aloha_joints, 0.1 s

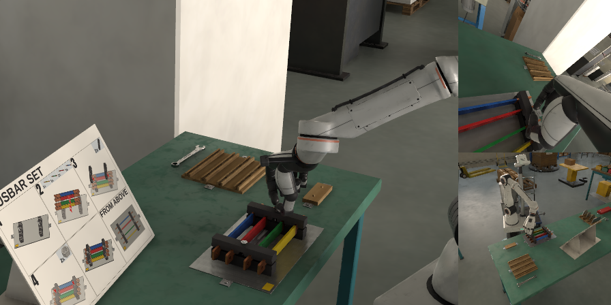R joints -40 -8 129 -66 62 80, 477 179 922, 4 -4 -100, 88 -47 6, 3, tips 24 49 154, 25 85 157, 9 62 105, -14 57 94, -31 55 84. Torso joints 413. Base. Camera -545 1387 1772, 64 -65 -41, -70 -72 4
[-0.695, -0.131, 2.259, -1.147, 1.080, 1.390, 0.02, 0.024, 0.049, 0.154, 0.025, 0.085, 0.157, 0.009, 0.062, 0.105, -0.014, 0.057, 0.094, -0.031, 0.055, 0.084, 0.413, 0.000, 0.000, 0.000]

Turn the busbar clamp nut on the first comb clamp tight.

[-0.604, -0.240, 2.363, -1.053, 0.770, 1.191, 0.02, 0.025, 0.049, 0.154, 0.025, 0.084, 0.156, 0.009, 0.062, 0.105, -0.014, 0.057, 0.094, -0.030, 0.055, 0.084, 0.413, 0.000, 0.000, 0.000]
